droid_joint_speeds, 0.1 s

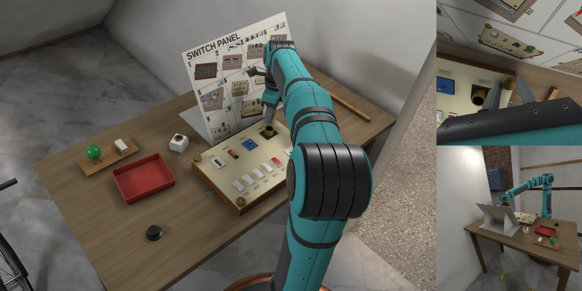R joints 52 -2 109 0 73 113, 413 -444 893, 0 0 -100, 26 -96 0, 34. Base. Camera -13 387 1710, 42 -55 -72, -78 -62 2

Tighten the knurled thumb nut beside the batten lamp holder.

[0.00, 0.00, 0.00, -0.01, 0.00, -1.98, 0.69, 0.000, 0.000, 0.00]
